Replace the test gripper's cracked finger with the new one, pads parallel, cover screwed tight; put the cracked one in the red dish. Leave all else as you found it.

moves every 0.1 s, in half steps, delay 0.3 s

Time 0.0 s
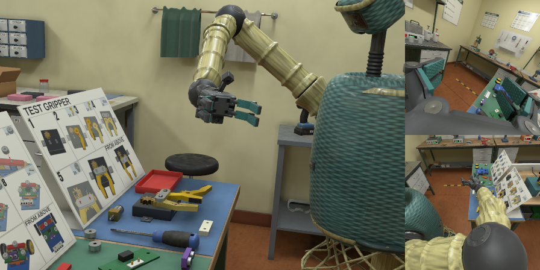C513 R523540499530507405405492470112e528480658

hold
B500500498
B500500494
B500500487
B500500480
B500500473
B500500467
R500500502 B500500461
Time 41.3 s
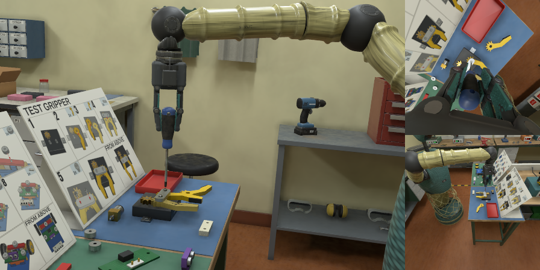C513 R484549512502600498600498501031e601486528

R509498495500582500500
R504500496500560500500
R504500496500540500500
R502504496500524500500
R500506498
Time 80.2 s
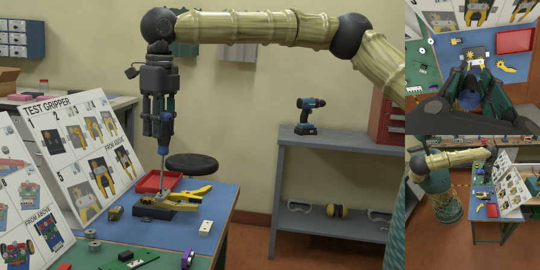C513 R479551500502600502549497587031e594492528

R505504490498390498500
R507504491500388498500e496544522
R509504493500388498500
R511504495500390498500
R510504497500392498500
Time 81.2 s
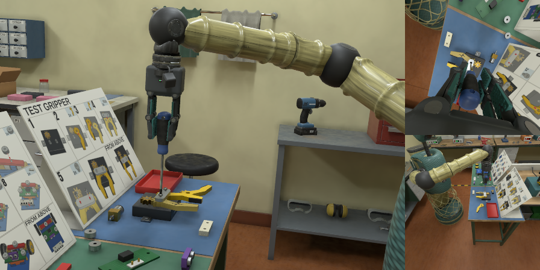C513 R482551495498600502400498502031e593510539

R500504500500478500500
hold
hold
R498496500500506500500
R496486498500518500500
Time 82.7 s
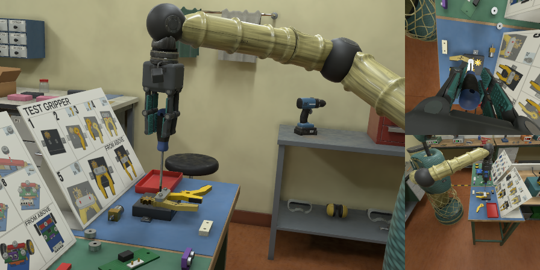C513 R481549496499600502412498548031e593506536

R497498512500608500500
R499500512502610500500
R503498510502612502500
R505498511500612502500
R507498511500612500500
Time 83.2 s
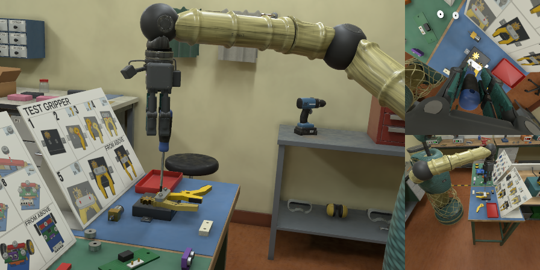C513 R479549498501600502484498599031e593497531

R509498509500612500500
R511498505500614502500
R514498503500612502500e518462480
R514498502500612500500e517462476
R512498497500612500500
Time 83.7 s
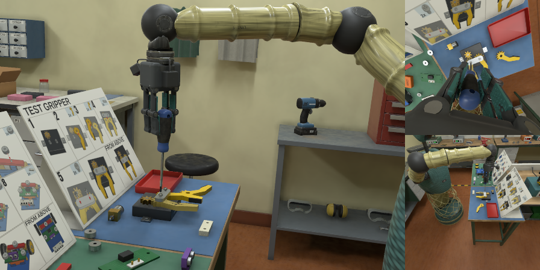C513 R480549501503600500584498554031e596486525

R513498495500612500500
R511496493500604500500
R509498495500592502500
R507500495500570500500
R505500494500548500500
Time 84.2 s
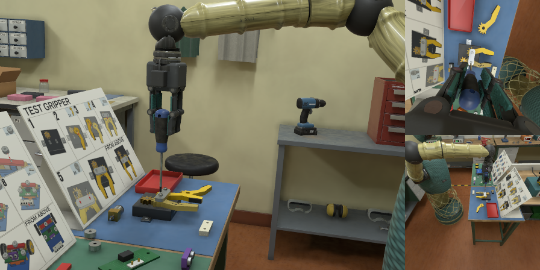C513 R484549501502600498588498453031e600475518

R500502496500530500500
R500504498500514500500
R500508500500500500500
R500512502500490500500
R500510502500476500500
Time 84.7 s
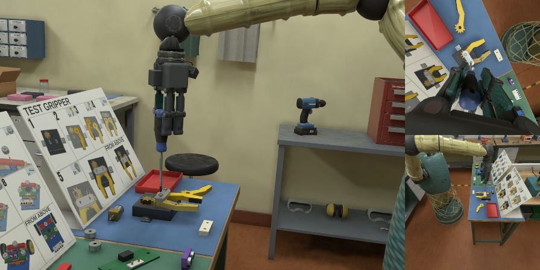C513 R485549500500600498547498412031e602467510

R498504504500462500500
R496504504500436498500
R491504505500408498500
R489504505498394498500
R487504505498390498500
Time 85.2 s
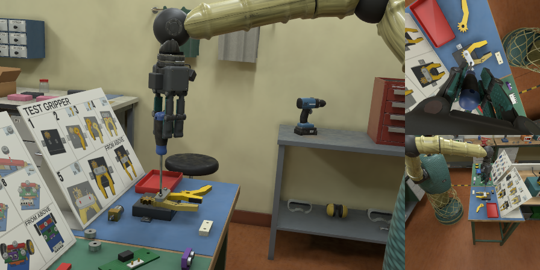C513 R485551500500600498556498417031e602469512

R488504501498388500500
R488504499498388500500
R490504497498388500500
R491504493498388498500
R491504491498388498500
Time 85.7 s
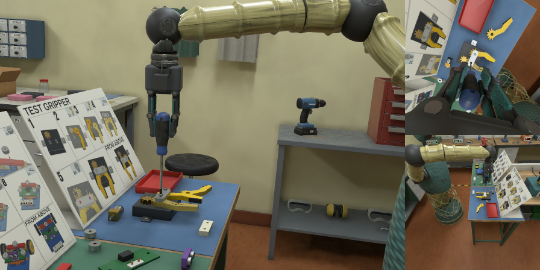C513 R482551502502600500600498502031e598481522

R493504489498388498500
R495504489498388498500
R499504488498388498500e489548527
R501504488498388498500
R503504490498388498500
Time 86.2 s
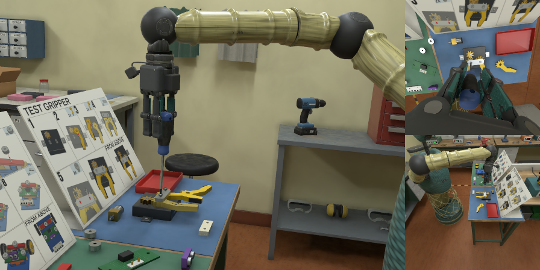C513 R479551500502600502549497587031e594492528

R505504490498390498500
R507504491500390498500
R509504493500388498500
R511504495500390498500
R510504497500392498500
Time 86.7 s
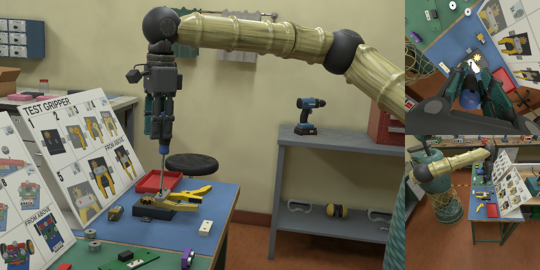C513 R480550497499600503449497586031e593502534

R512504499500394498500
R512504503500394500500e502542520
R510504505498404500500
R506504505500422498500
R504504502500450498500
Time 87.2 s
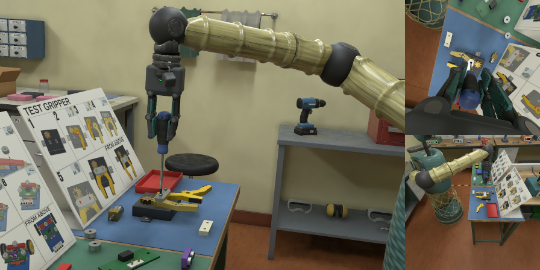C513 R483550495497600502400497502031e593510539

R500504500500478500500
R500504500500494500500
hold
hold
R498496498500506500500
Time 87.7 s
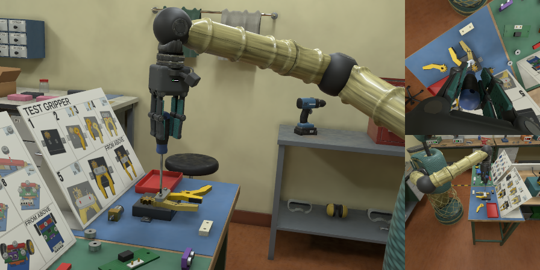C513 R484550496498600499415498447031e594516541

R498486498500518500500
R496486498500540500500
R492492495500564500500
R488500497500584500500
R488498499500598502500e496472485
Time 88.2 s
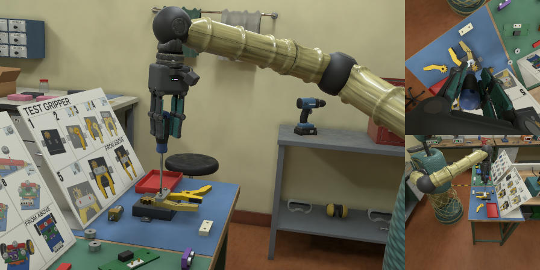C513 R484549496498600499413498451031e594515541

R490498499502606502500e498472486
R490498503502608502500
R489498505500608500500
R491500507498608500500
R493498509500606502500
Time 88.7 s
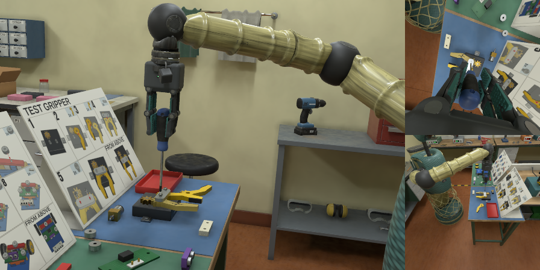C513 R481549496498600502404498529031e593508537

R495498510502606502500
R497498510500608500500
R499498512500610500500
R503498512500612500500
R505498511500612502500
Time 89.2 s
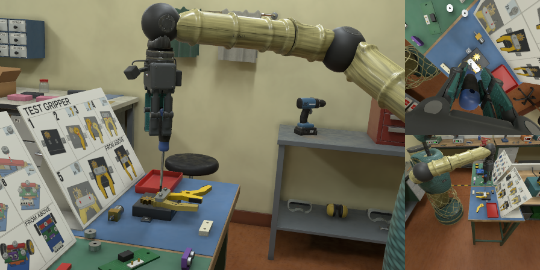C513 R479549498500600502474498597031e593498532

R507498509502612502500
R509498509500612500500
R511498505500612500500e514464481
R514498503500612500500
R514498502500612500500
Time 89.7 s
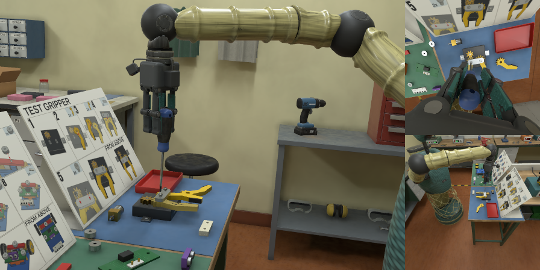C513 R480549501502600501571498570031e595488526

R512498497500614500500
R513498495500612502500
R511498495500604502500
R511498495500590500500
R507498495500570500500
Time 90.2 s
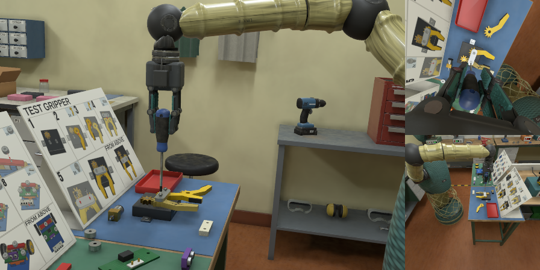C513 R483549501502600498596497472031e599477520

R503500494500550500500
R502502496500530500500
R502504498500514500500
R500508500500500500500
R498512500500488500500
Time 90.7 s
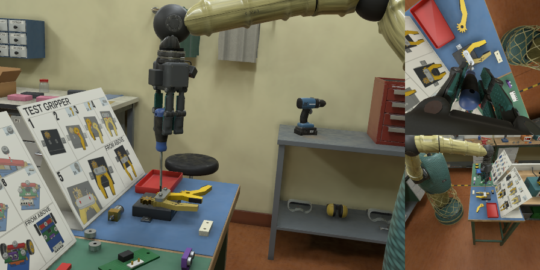C513 R485549500500600498554498416031e602467511

R498510502500476500500
R498504504500462500500
R495504506500436498500
R491504505500408498500
R489504505498394498500
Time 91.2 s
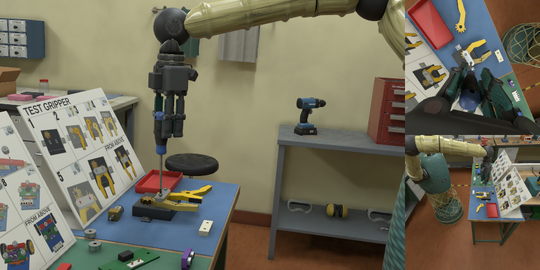C513 R485551500500600498553498415031e602468511

R487504505498390498500
R488504501498388500500
R488504499498388500500
R490504497498388500500
R491504493498388498500
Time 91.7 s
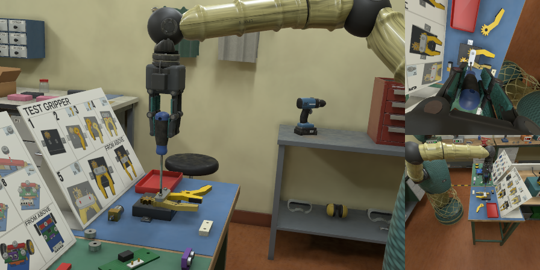C513 R483550502502600500598498481031e599478520

R491504491498388498500
R493504489498388498500e485550527
R495504489498388498500
R499504490498390498500
R501504488498390498500
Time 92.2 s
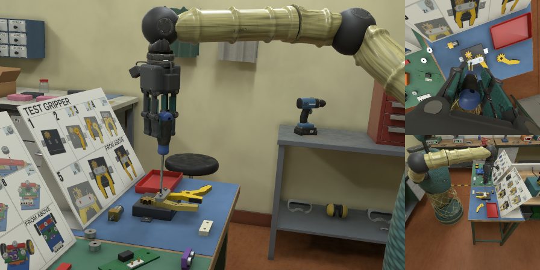C513 R480550501502600502573497568031e595489527

R503504488498388498500
R505504490498388498500
R507504491498388498500
R509504491500388498500
R511504493500390498500
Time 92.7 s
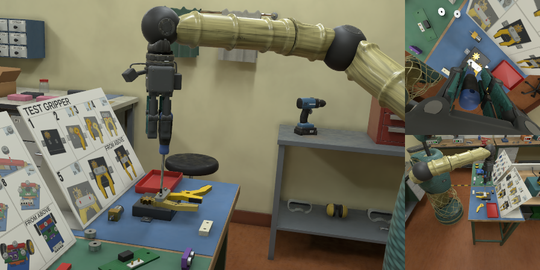C513 R479550497500600503469497595031e593499533

R510504497500394498500e502544522
R510504501498408500500
R508504501498428500500
R504504500500456500500
R500504500500482498500
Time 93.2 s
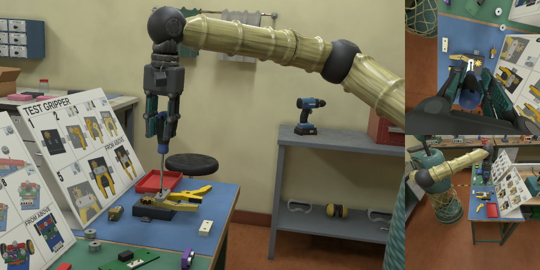C513 R482550495498600502403497523031e593509538

hold
R500504500500500500500
hold
hold
R496490500500508500500
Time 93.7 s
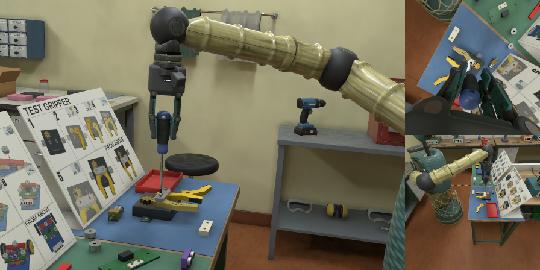C513 R483550496498600501401498487031e593512539

R492470497500520500500
R485464492498548500500
R477476485498580500500
R471488487500598500500
R471490487500600500500
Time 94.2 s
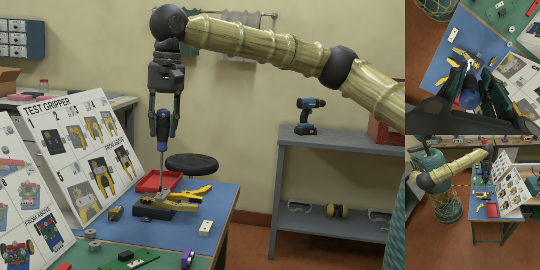C513 R482548495498600501400498494031e593510538

R479490488496596504500
R489494487493592511500
R505502487489578523500
R524510482488558537500e579498547
R539516478489544545500e596506557
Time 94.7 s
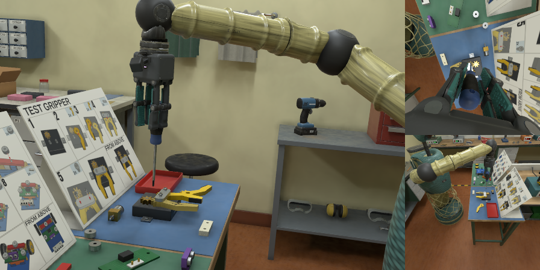C513 R475544492499600500430499571031e588501531

R543518476489536547500
R541520474489532547500
R541524472491530547500
R538532468493530546500
R534538461493530544500e545500513
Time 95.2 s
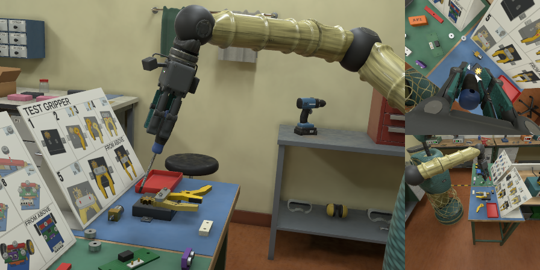C513 R481547487466594499479494598031e608499540

R525552454496530540500e511506507
R512566445500528536500e468518501
R501574438503526532500
R493576435503524528500
R494572447504518523500
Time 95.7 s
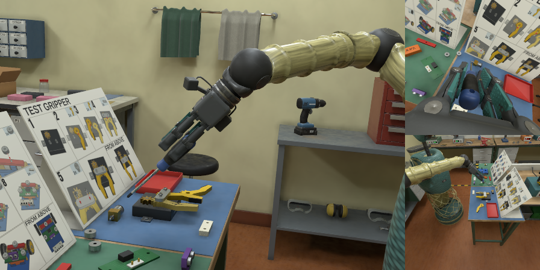C513 R490557478432573509510498599031e623499546

R498566464502512514500
R504560478
R512552485500502502500
R515548490
R517550492
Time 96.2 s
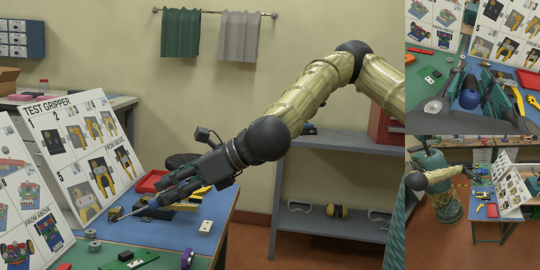C513 R490576464420555525530500596031e602508543

R515550494
R511546493
R509540495
R504534496
R504524498
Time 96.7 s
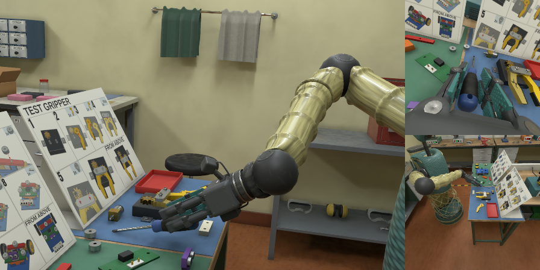C513 R494589461419553526530500595031e596518543

hold
R500504500
hold
hold
R500504500498500496521
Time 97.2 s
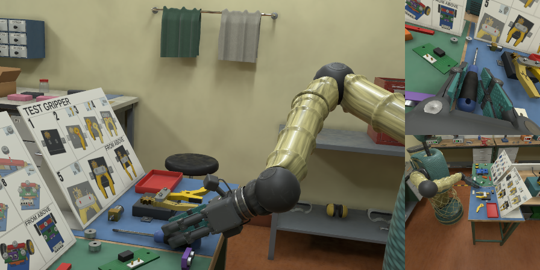C513 R495596460419553526530500595031e594523544

hold
R500504500
hold
hold
hold
hold
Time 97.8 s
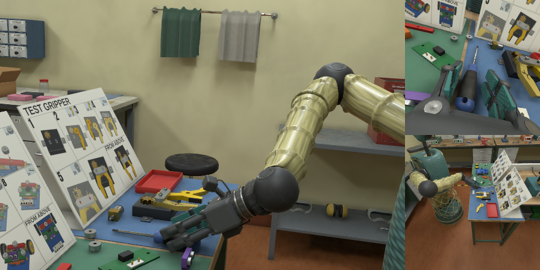C513 R495597460420555525530500595052e594523544

R504474498
R506448499500500500503
R505432507499500494500
R500432522498500484514
R489446549493498469500
R478462572487496454514
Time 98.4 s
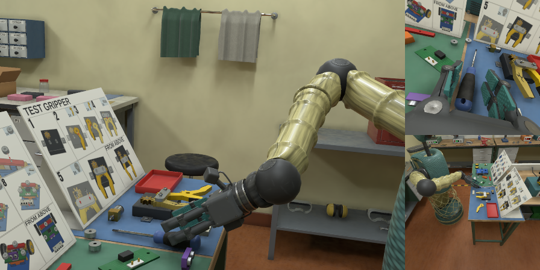C513 R495593460420555525530500595052e596519544

R473474586486496448500e546464503
R471480585486496446509e520486502
R473490584484494446500e496504500
R475498584484494446500e476518499
R479510584486496446500e458530497
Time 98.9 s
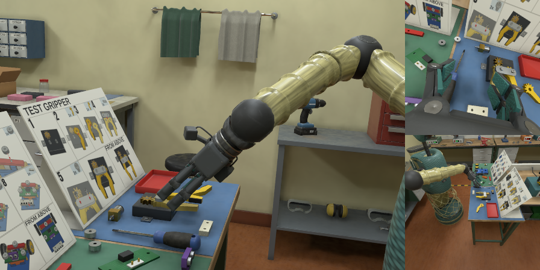C513 R492579475441578519528498596080e610504544

R479518578487496448500
R483520563489496457500
R487516545493498469500
R493510523498498484500
R497504508501500494500
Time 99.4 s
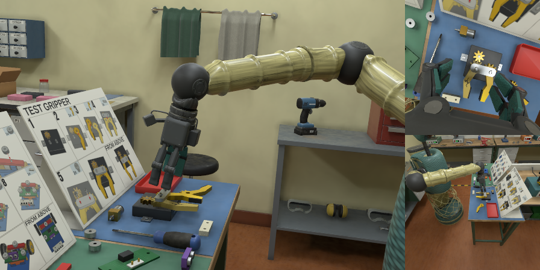C513 R485579497485599504522500597088e603509543

hold
hold
R502524498
R502544500502500500500
R502548502
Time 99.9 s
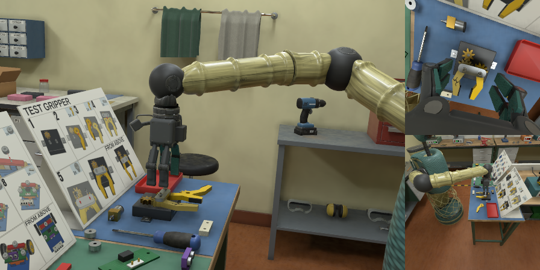C513 R483581504500600499521501598088e596512541

R500536500
R500518498
hold
hold
R500500500500500500478
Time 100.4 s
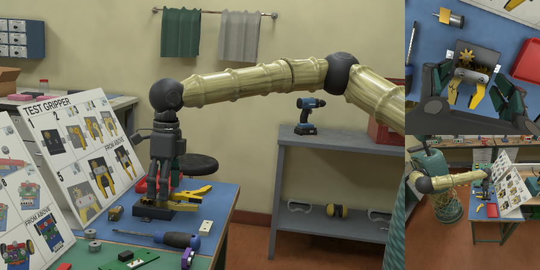C513 R484590504500600500521500598088e595516542

hold
hold
hold
hold
R500500498500500500494
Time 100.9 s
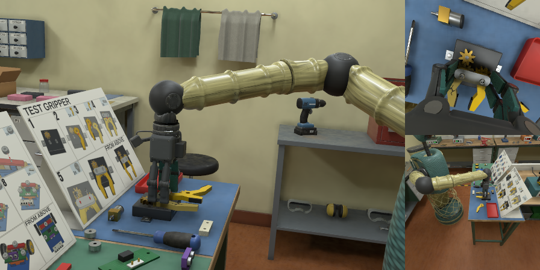C513 R484591504500600500521500598070e595516542

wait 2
R500500500
R500498500
R500484500
R506472503
R529470513
R556478524
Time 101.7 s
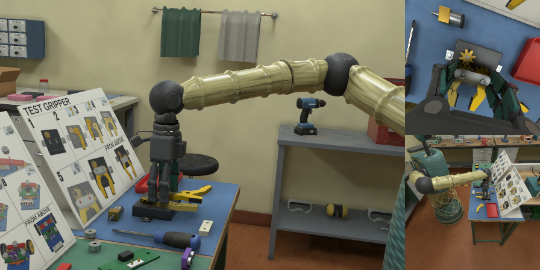C513 R484591504500600500521500598070e595516542

R575490534
R584498539e583504535
R586500542
R588502542
R586504540
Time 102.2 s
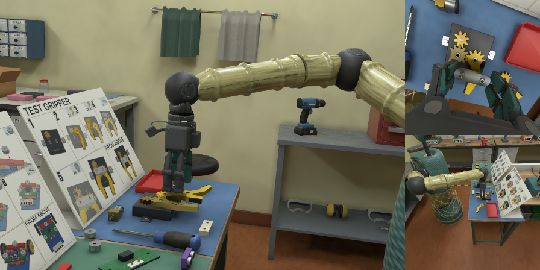C513 R494585509499600501521500598070e607512546

R580512537
R556534526
R527554515e521528514
R510560505e503532512
R502550502
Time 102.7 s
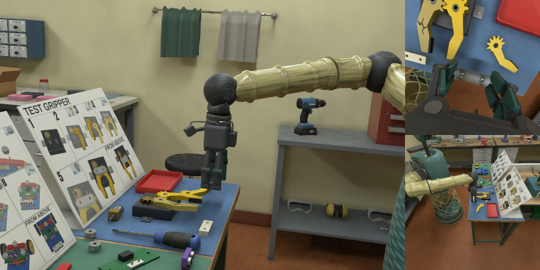C513 R517587519499600500521500598070e631514554

R502536500
R500524498
R498512498
hold
hold
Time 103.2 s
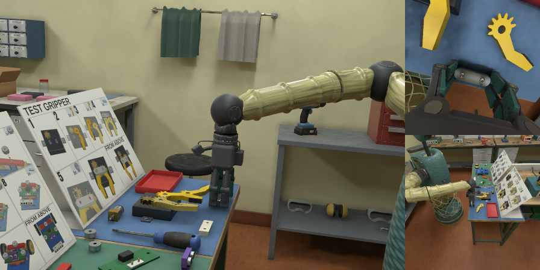C513 R521600521500600500521500598070e633520557

R498504498502500500518
hold
hold
hold
hold
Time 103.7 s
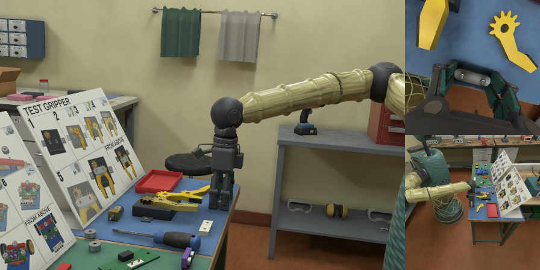C513 R521601521500600500521500598075e633521557

hold
hold
R500472500
R500442500500500502497
R494422495502502504500
R489422491503504510481
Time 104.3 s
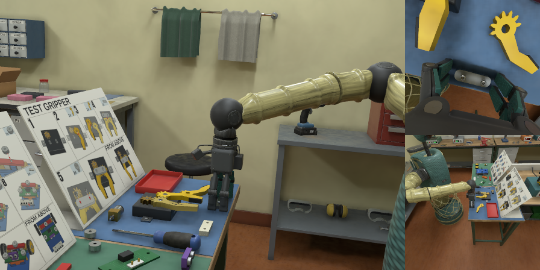C513 R521602521500600501521499598088e632521557

R470438477509508527500e519476494
R456460463516512542478
R446474456519514550500
R443482454520514554480
R439486451520514556500e485494494
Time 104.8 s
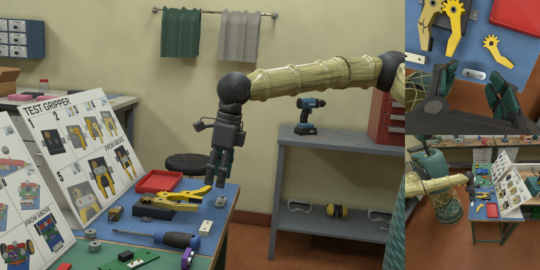C513 R518584519489599504525499597069e636513555

R437490447518514554494e464504496
R432498442517512550500e440512494
R430504440515510546500e422520492
R442508445512508536500e423526490
R456508459509506525500
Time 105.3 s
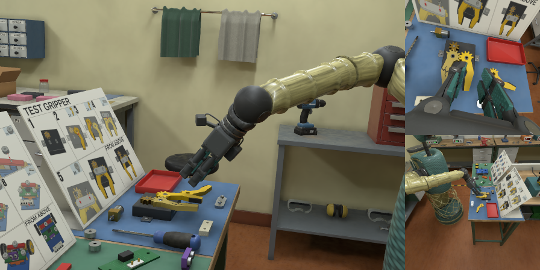C513 R501579505444578527540497591035e633509553

R474506477504502515500
R491502491
R498500496500500502500
hold
hold
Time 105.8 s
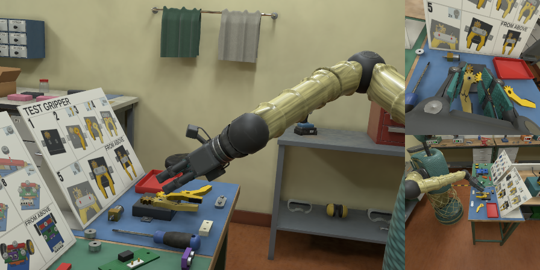C513 R489581495430561537546499589035e616514550

hold
R500522498
R498542496
R498546498
R500536500
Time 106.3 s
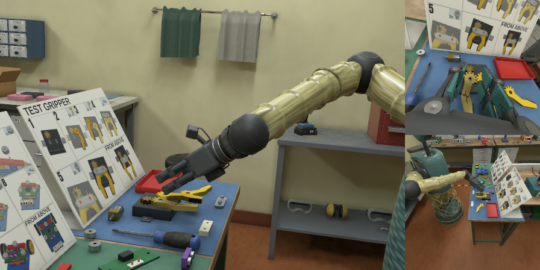C513 R489581495429560537546500589035e615514550

R500520500
hold
R500500498
R502498498500500502473
hold
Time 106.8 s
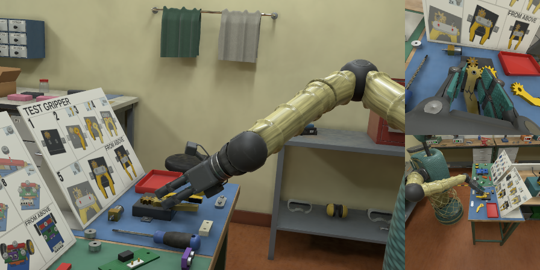C513 R488590495429560537546500589035e613520551

hold
R498500500
hold
hold
R498490500
